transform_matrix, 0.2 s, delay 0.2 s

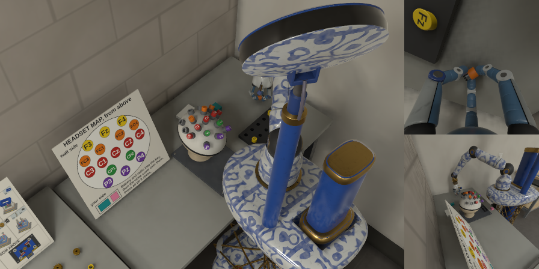R 488 -328 765, 0 1 -100, 99 14 0, 18, tips 0 -17 146, 14 8 146, -16 8 147. Base. Camera -493 748 2331, 49 -37 -79, -61 -79 -1
matrix: -0.142 0.990 -0.003 0.488 0.990 0.142 0.008 -0.328 0.009 -0.002 -1.000 0.765; gripper: 0.018; thumb: 0.000 -0.017 0.146; index: 0.014 0.008 0.146; middle: -0.016 0.008 0.147
base: 0.000 0.000 0.000

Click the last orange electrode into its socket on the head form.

matrix: -0.140 0.990 0.006 0.488 0.990 0.140 0.002 -0.329 0.001 0.006 -1.000 0.762; gripper: 0.003; thumb: 0.000 -0.012 0.144; index: 0.007 0.004 0.143; middle: -0.008 0.004 0.143
